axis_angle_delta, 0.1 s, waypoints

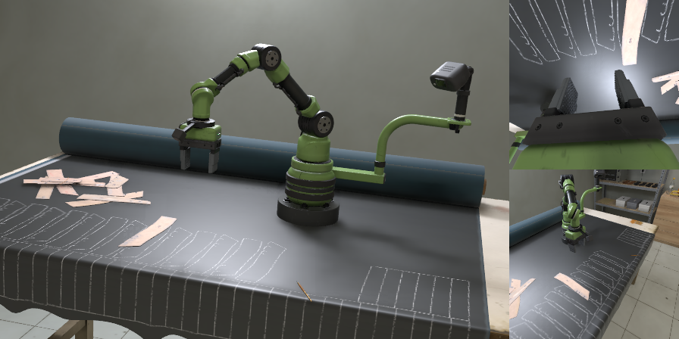R 272 -245 185, 0 1 -100, -2 -100 -1, 62. Camera 1814 267 602, -94 -22 -25, -25 97 7

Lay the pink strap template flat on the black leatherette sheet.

position: 0.0 -6.5 -6.3; rotation: -0.27 -0.14 0.95 1.2
